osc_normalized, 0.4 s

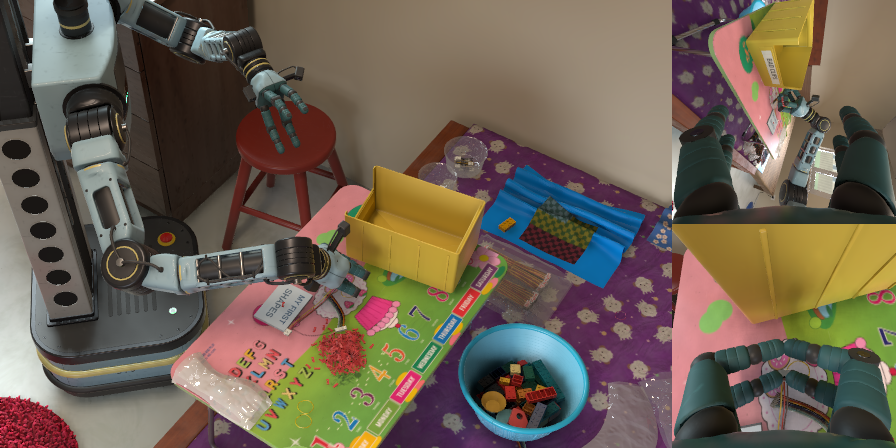R 513 -485 762, 51 40 -76, 62 -78 0, 0, tips 19 -6 108, 19 7 109, -19 9 110, -19 -9 110. L 451 -188 878, 32 -89 -31, 10 -29 95, 112, tips 19 66 131, 19 -66 131, -19 -66 131, -19 66 131. Camera 274 -1676 2259, 12 66 -75, 98 -18 0

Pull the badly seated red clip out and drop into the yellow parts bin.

[-0.099, -0.063, 0.426, 0.066, -0.066, 0.087, 0.99, 0.000, 0.000, 0.000, 0.000, 0.000, 0.000, 0.000, 0.000, 0.000, 0.000, 0.000, 0.000, 0.000, 0.000, 0.000, 0.000, 0.000, 0.000, -1.00, 0.000, 0.000, 0.000, 0.000, 0.000, 0.000, 0.000, 0.000, 0.000, 0.000, 0.000, 0.000]
